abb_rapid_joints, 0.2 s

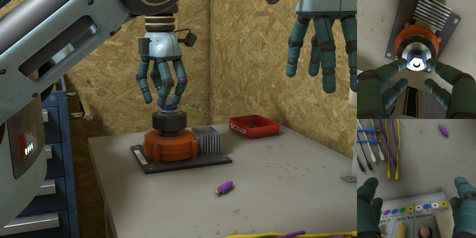R joints 132 -1 -128 43 -36 100 123, 545 -61 217, 0 0 -100, 0 100 0, 112, tips 19 -66 131, 19 66 131, -19 66 131, -19 -66 131. L joints 125 64 -94 127 -61 102 9, 335 211 135, 0 0 -100, 54 -84 0, 27, tips 19 22 131, 19 -22 131, -19 -22 131, -19 21 131. Torso joints 559. Base. Camera 279 -624 313, 10 96 -26, 99 -11 -2
T_ROB_R: MoveAbsJ [131.6,-0.6,-128.3,43.1,-36.3,99.5,123.4], vmax, fine, tool0;
T_ROB_R: g_MoveTo 111.7;
T_ROB_R: Set_thumb [18.6,-65.8,131.2];
T_ROB_R: Set_index [18.6,65.7,131.2];
T_ROB_R: Set_middle [-18.6,65.7,131.2];
T_ROB_R: Set_ring [-18.6,-65.7,131.2];
T_ROB_L: MoveAbsJ [124.6,63.6,-93.7,127.5,-60.8,102.2,9.0], vmax, fine, tool0;
T_ROB_L: g_MoveTo 27.5;
T_ROB_L: Set_thumb [18.9,22.0,130.7];
T_ROB_L: Set_index [18.6,-21.7,131.0];
T_ROB_L: Set_middle [-18.6,-21.5,130.9];
T_ROB_L: Set_ring [-18.6,21.5,130.6];
Set_torso [559.5];
Set_base [0.0,0.0,0.0];

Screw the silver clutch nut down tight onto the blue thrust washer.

T_ROB_R: MoveAbsJ [131.6,-0.5,-128.3,43.3,-36.3,99.3,123.5], vmax, fine, tool0;
T_ROB_L: MoveAbsJ [127.4,61.3,-97.9,125.5,-60.6,99.9,47.5], vmax, fine, tool0;
T_ROB_L: Set_thumb [18.7,21.4,130.8];
T_ROB_L: Set_index [18.6,-21.5,130.9];
T_ROB_L: Set_middle [-18.6,-21.9,131.0];
T_ROB_L: Set_ring [-18.6,21.9,130.7];
Set_torso [560.3];
Set_base [-0.2,-0.1,0.0];
